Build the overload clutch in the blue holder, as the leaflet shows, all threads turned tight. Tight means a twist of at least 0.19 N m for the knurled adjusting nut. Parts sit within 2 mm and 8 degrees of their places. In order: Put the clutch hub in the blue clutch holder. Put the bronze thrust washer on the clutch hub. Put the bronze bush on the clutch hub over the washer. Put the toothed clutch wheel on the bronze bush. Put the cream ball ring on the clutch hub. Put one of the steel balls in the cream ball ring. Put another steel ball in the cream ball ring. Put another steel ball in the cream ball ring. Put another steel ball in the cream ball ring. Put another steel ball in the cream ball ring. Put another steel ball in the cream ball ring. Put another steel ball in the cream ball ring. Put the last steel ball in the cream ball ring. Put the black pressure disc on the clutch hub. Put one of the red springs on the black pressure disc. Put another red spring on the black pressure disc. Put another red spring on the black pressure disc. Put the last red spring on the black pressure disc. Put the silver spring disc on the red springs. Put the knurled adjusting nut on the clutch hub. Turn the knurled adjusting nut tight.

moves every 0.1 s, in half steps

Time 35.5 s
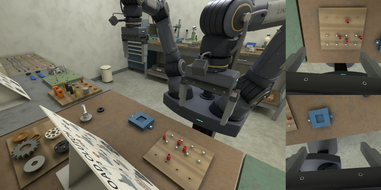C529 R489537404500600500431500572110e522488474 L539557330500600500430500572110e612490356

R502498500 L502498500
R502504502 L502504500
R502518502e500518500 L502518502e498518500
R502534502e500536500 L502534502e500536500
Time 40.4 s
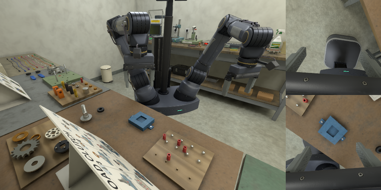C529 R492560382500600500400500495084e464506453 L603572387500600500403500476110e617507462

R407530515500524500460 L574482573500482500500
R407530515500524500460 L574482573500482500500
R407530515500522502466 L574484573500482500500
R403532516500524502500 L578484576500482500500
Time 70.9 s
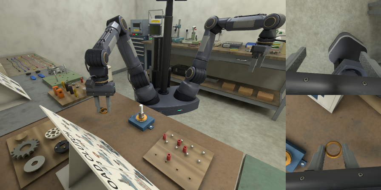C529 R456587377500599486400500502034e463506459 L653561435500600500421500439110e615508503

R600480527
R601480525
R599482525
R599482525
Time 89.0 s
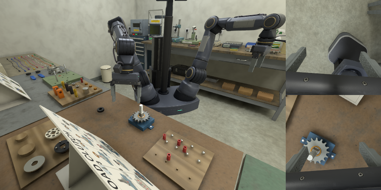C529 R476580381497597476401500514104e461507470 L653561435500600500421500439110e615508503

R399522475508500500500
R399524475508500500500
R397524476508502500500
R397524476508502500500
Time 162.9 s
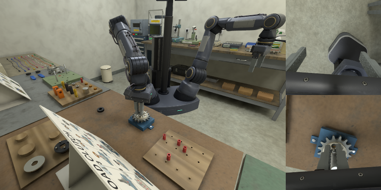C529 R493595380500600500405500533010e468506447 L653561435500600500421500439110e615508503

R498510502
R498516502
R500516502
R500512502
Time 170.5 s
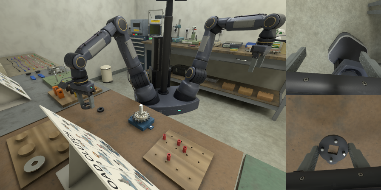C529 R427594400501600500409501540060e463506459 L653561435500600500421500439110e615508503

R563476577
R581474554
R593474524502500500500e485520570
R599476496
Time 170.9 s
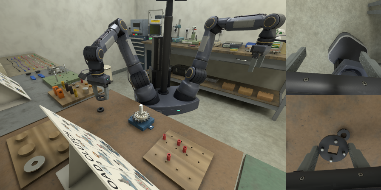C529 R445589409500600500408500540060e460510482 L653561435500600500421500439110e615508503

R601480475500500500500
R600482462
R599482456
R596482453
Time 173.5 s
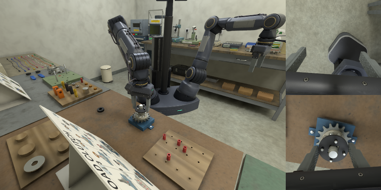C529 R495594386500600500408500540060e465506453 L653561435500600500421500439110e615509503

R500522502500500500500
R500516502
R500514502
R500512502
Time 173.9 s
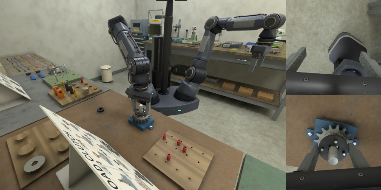C529 R495598386500600500408500540060e466506451 L653561435500600500421500439110e615509503

R500508502
R500508502
hold
hold
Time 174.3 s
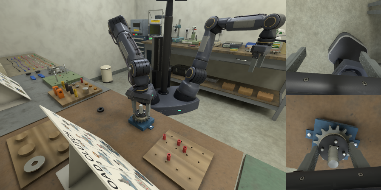C529 R495600386500600500408500540060e466506450 L653561435500600500421500439110e615509503

hold
R500498500500500500515
hold
hold
hold
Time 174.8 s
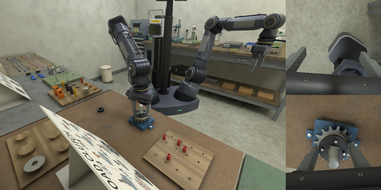C529 R495600386500600500408500540062e466506450 L653561435500600500421500439110e615509503

hold
hold
R498484502
R498458502
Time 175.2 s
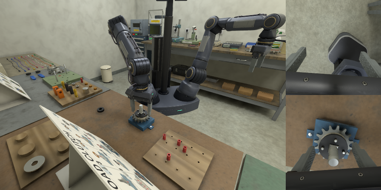C529 R495597386500600500408500540075e466506451 L653561435500600500421500439110e615509503

R502436498
R507424487500502500500
R518442463500504500500
R533478433500508500500
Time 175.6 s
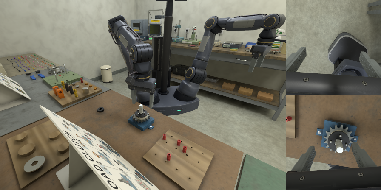C529 R497584382500600500409500542075e466506451 L653561435500600500421500439110e615509503

R543504413502512500500
R546514408500514500500
R547518406498514500500
R544518409498512500500
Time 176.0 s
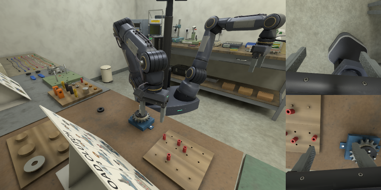C529 R508587360500600501414500551075e476509431 L653561435500600500421500439110e615509503

R544516407498512500500
R547516406498514500500
R544522409498514500500
R540532417498512500500
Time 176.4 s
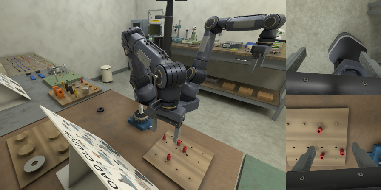C529 R518592339500600500420500560075e488518413 L653561435500600500421500439110e615509503

R530544435498508500500
R515550466500504500500
R504538489
R498516498
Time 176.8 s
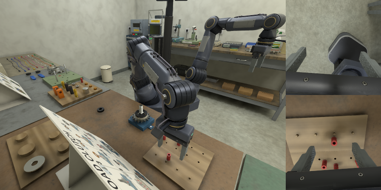C529 R522601332500600501422499562075e494526403 L653561435500600500421500439110e615509503

hold
hold
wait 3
R499498504
hold
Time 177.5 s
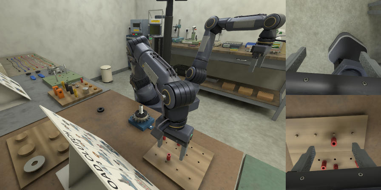C529 R521601332500600501421499562075e493526403 L653561435500600500421500439110e615509503

hold
hold
R497514503498502500460
R495528503498502498460
R495530503498500498460
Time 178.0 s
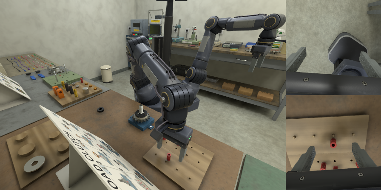C529 R521604333500600500422500563070e493526403 L653561435500600500421500439110e615509503

R500524502500500500460
R500514502500500500469
hold
hold
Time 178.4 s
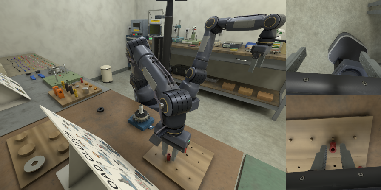C529 R521608333501600500422501562024e493527403 L653561435500600500421500439110e615509503

hold
hold
hold
R500498502500500500484
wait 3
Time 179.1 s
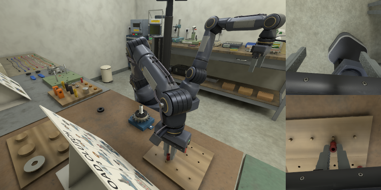C529 R521608333501600500422501562013e493527403 L653561435500600500421500439110e615509503

hold
hold
R496486507
R492464517500498500500
R487450540500494500500
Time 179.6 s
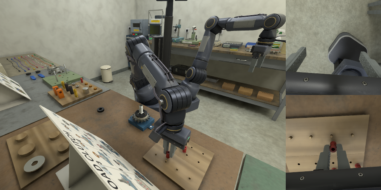C529 R520604334501600500422501562013e492525405 L653561435500600500421500439110e615509503

R479450569500488500500
R471458588500486500500
R469460596500484500500
R469460596502484500500
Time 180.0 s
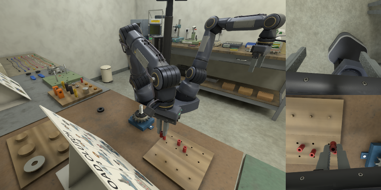C529 R515594352501600499416501554013e483513420 L653561435500600500421500439110e615509503

R469458596502484500500
R472458594502484500500
R471458596500484500500
R469460596500486502500
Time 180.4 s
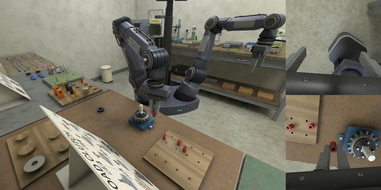C529 R509586372501600499410501543013e473507440 L653561435500600500421500439110e615509503

R468460593502486502500
R468480585502486500500
R465516570502486500500
R469542542502490500500
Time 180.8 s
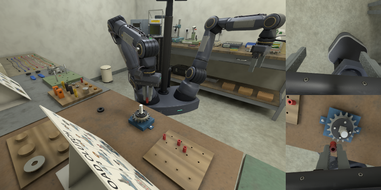C529 R502583391500600499406500533013e464506457 L653561435500600500421500439110e615509503

R477550512
R489540496
R495520495
hold
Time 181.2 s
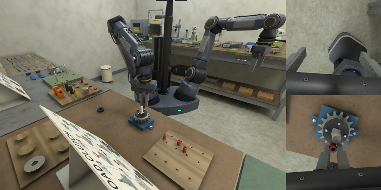C529 R499591391500600500405500531013e464506457 L653561435500600500421500439110e615509503

hold
R500500500498498500500
R502502500
R500504502
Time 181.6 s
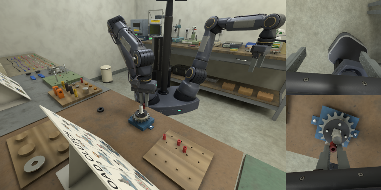C529 R499591391500600499405500531013e464506457 L653561435500600500421500439110e615509503

R500508502
R500510502
R500510500
R498512500
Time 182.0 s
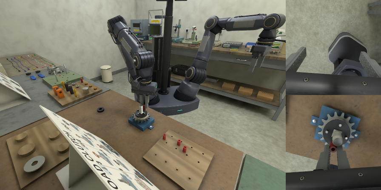C529 R499593391500600499405500531013e464506456 L653561435500600500421500439110e615509503

R498514502
R500508502
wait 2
R500500502500500500510
R500500502500500500507
hold
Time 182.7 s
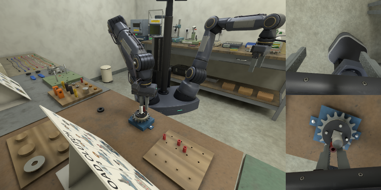C529 R499595391500600499405500531013e464506455 L653561435500600500421500439110e615509503

hold
hold
hold
R500494500
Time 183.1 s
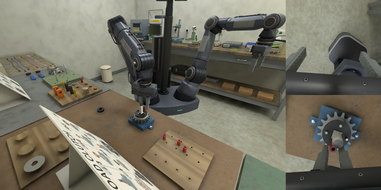C529 R499595391500600499405500531020e465506455 L653561435500600500421500439110e615509503

R500470500
R502444498500498500500
R512432482500494500500
R527438461500492500500
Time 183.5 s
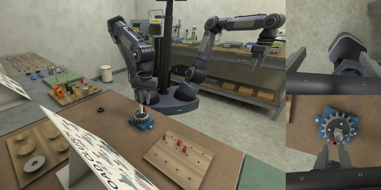C529 R500585390500600499404500529020e464506456 L653561435500600500421500439110e615509503

R545466440500486500500
R559498425500482500500
R563518415500480500500
R563524415500480500500
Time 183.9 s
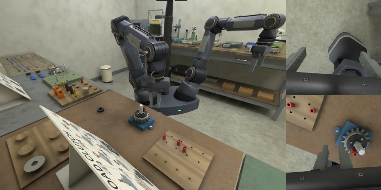C529 R512582374500600500401500517020e473507440 L653561435500600500421500439110e615509503

R563524415500480500500
R563524415498480500500
R560524419498480500500
R561524417498480500500
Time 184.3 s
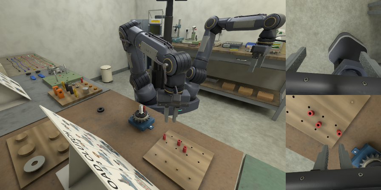C529 R526588355500600500400500501020e486513420 L653561435500600500421500439110e615509503

R558532420498480498500
R552542429498482498500
R532550454498490500500
R512550480498496500500
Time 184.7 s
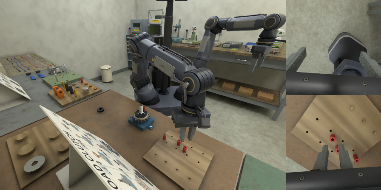C529 R537597340500600500401500489020e496524406 L654561434500600500421500439110e615509503

R501530496
hold
hold
hold
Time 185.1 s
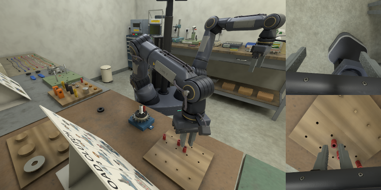C529 R538601340500600500401500489020e497525405 L653561435500600500421500439110e615509503

R498514502500500500505
R496528501
R496530501
R497524503
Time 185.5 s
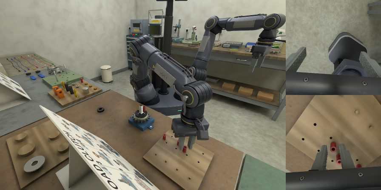C529 R537606339500600500401500489025e497526404 L653561435500600500421500439110e615509503

R500512502500500500500
hold
R498498502
hold
hold
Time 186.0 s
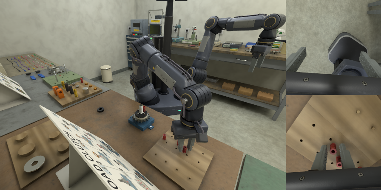C529 R537607340500600500401500489025e497526403 L653561435500600500421500439110e615509503

hold
R500500502500500500484
hold
hold
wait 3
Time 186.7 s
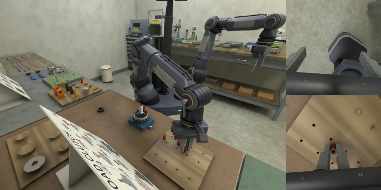C529 R537608340500600500401500489012e497526403 L653561435500600500421500439110e615509503

R497484503500498500496
R492460507
R479446522500490500500
R459450547500478500500
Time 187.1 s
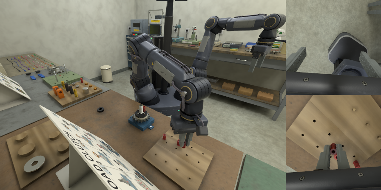C529 R535601342500600500401500485012e495523406 L654561435500600500421500439110e615509503

R443462566500470500500
R436472572500466500500
R436478572500464500500
R433478574502464500500
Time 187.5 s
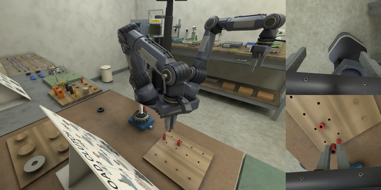C529 R522594356500600499408500461012e482513420 L653561435500600500421500439110e615509503

R433478576502466500500
R435480574502464500500
R435480574500464500500
R438480573500466500500
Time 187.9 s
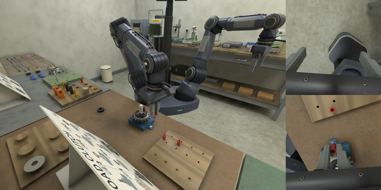C529 R508590373500600500422500437012e470508438 L653561435500600500421500439110e615509503

R446490562502470500500
R462508543502480500500
R479516524500490500500
R492508509500496500500
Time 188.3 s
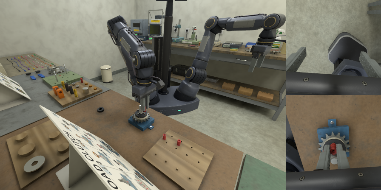C529 R499590383501600500433500425012e465507449 L653561435500600500421500439110e615509503

hold
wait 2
R500500502
hold
R500500502
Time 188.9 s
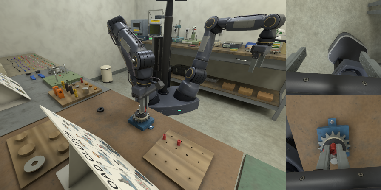C529 R499591383500600500434500425012e465507449 L653561435500600500421500439110e615509503

R500502502
R500506502
R500508502
R498510502
